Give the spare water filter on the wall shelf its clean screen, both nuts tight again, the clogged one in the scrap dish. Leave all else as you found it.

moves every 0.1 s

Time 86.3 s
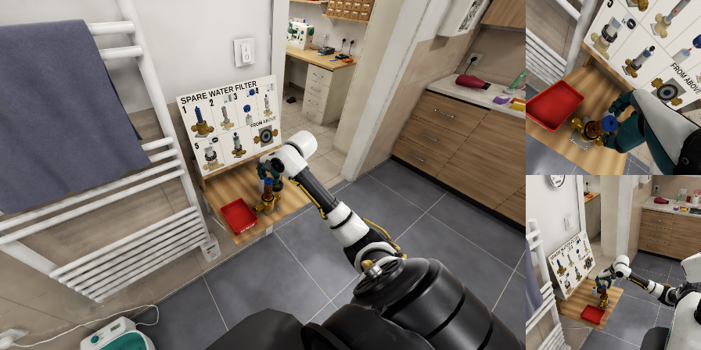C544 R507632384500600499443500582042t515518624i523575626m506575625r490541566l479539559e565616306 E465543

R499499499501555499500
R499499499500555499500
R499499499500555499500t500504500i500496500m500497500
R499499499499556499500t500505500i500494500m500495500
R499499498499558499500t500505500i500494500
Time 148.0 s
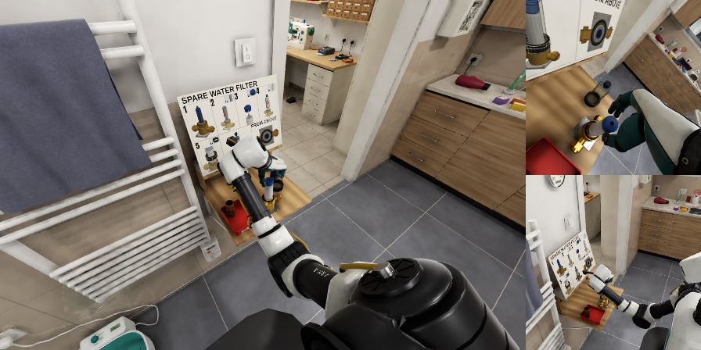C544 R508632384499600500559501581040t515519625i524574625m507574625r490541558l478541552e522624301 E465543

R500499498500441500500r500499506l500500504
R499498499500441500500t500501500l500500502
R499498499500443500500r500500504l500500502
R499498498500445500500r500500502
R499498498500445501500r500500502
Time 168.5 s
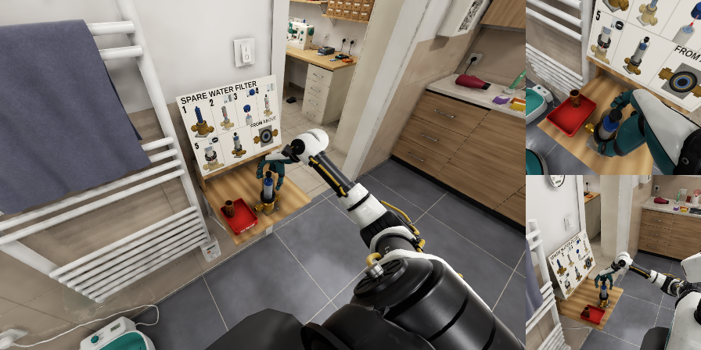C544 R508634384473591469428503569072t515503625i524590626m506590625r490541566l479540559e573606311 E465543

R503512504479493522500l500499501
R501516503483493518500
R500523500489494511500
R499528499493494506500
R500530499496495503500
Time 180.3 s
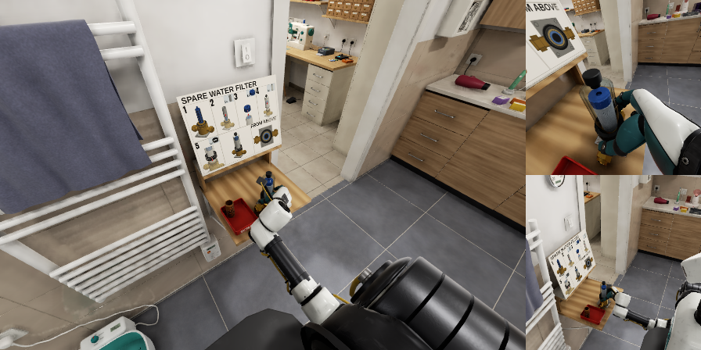C544 R509654384451571551572500569069t515505624i524589625m506589625r490540566l479539560e549635271 E465543

R502498504500458501500
R501498503500462501500
R501498504500466500500
R501499504500470500500
R502499504499473500500
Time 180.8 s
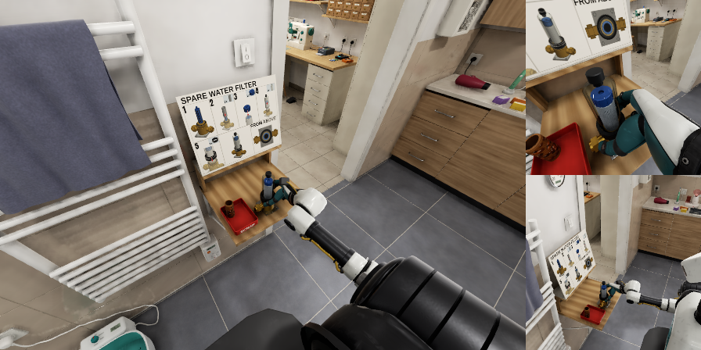C544 R508654384431571516521499598069t515505624i524589625m506589625r490540566l479539560e577621283 E465543

R502498504499475500500
R501498505499475500500
R500498505499475500500
R500498505499475500500t500501500i500498500m500499500
R499498505500472500500t500505500i500495500m500495500
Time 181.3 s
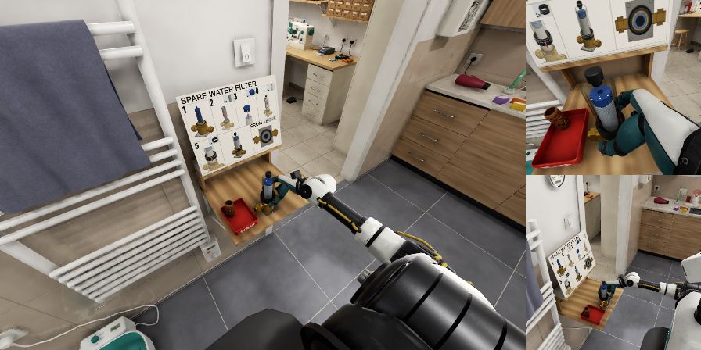C544 R508654384432571481473500596069t515505624i524589625m506589625r490540566l479539560e583610297 E465543

R499498505500467500500i500495500
R497496504500465500500t499505500i500495500m500495500
R496496503500467500500t499504500i500495500m500495500
R496497502500470500500t500504500i500495500m500495500
R497497501500476500500t500499500i500495500m500495500
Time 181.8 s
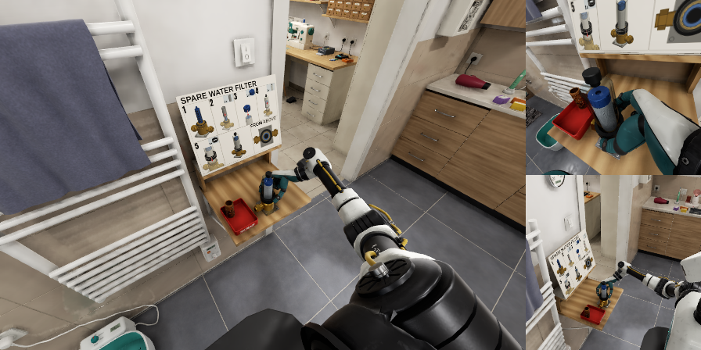C544 R508654385452571448427500568056t515510625i524582625m506581626r490540566l479539560e562608316 E465543

R498497499500484500500t500502500i500499500m500499500
R499497497500491499500t500508500i500498500m500499500r500500499l500501498
Rt501513499i500497500m500497499r500500497l501500497
R501498498500502499500t501513499i500495500m500496499l501500497
R501498498501510500500i499493500m500493499r500500497l501501497
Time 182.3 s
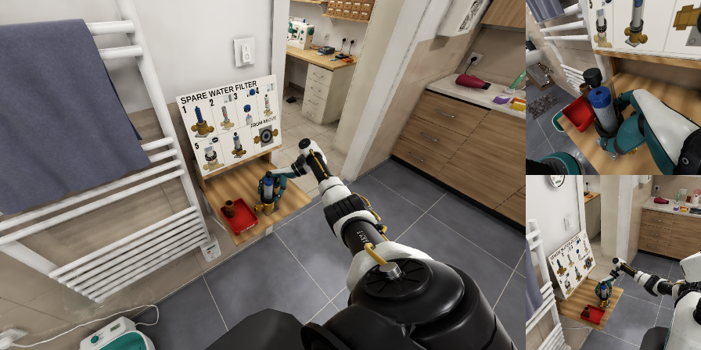C544 R508654385460570441418500557054t515512625i524581626m506581625r490540563l479539557e554604322 E465543

R502498497501518500500i499492499r500500497l501501497
R503498496500525500500t501512499i499493499
R503498496500529500500r500500497l500500498
R503498495500531500500
R502499494500532500500r500501497l500500498
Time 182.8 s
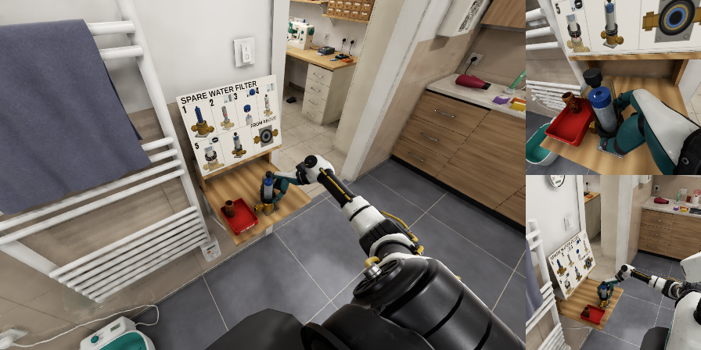C544 R509654385441571463447500585054t515512624i524581625m506581626r490540559l479540554e575609306 E465543

R501499494500532500500
R501498495500530501500
R500498495500527501500r500501498l500501499
R499498495500525501500
R499498495500525500500
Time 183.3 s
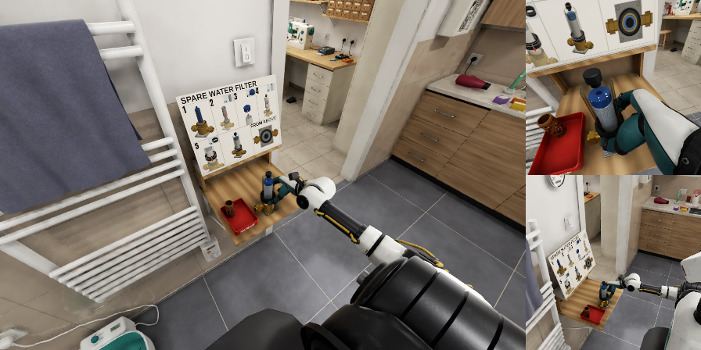C544 R509654384430571495493501600054t514512624i524581625m506581626r490542557l479541552e583614290 E465543

R499499495501526500500t503511499m500493498r499501499l500501499
R498499495501528500500
R498498495501530500500
R497498495500532500500
R497498495500537500500
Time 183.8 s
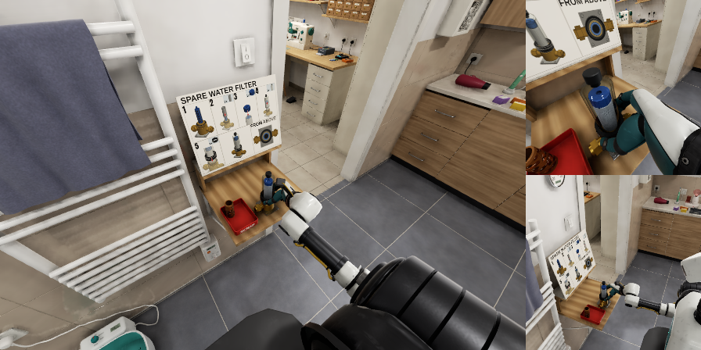C544 R509654383434571525535500594054t515512624i524581625m506581625r490542556l478542551e569628276 E465543

R496498496500541500500
R495499496500545500500
R494499496500550500500
R493499496500554499500
R491499498500556499500
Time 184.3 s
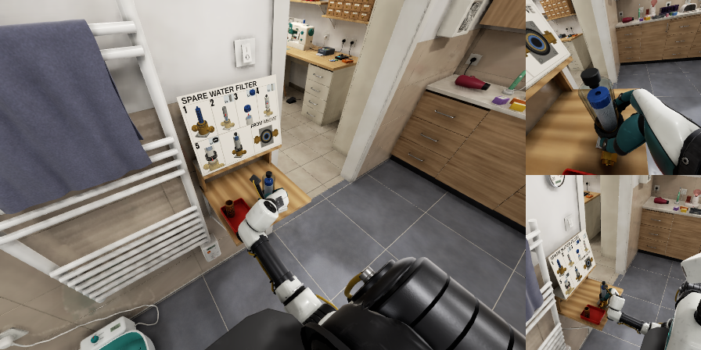C544 R509654383474571566593501536054t515511624i524580625m506580625r490542556l478542551e531636272 E465543

R491498499500554499500
R491498500500550500500
R492498501500544500500t501510500i499496500m500496500
R495497501500532499500t501503500i500499500m500499500
R497497501500516499500t500499500i500501500m500501500
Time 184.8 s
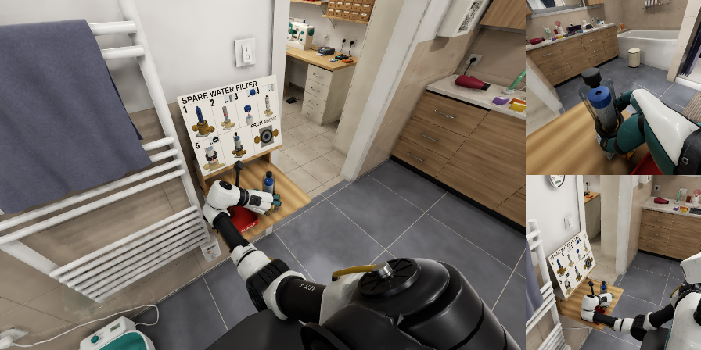C544 R508654383528570565591500460055t514511624i524581625m506581625r490542556l478542551e507624293 E465543

R500498500500498500500t501496500i500503500m500502500
R502498498499482500500t501494500i500504500m500504500
R504498497499467500500t501493500i500507500m500507500r500500503l500498504
R505498498500456500500t500496500m500507500r500499503l500499503
R507498499501450500500t500499500i500503500m500504500r500498507l501498506
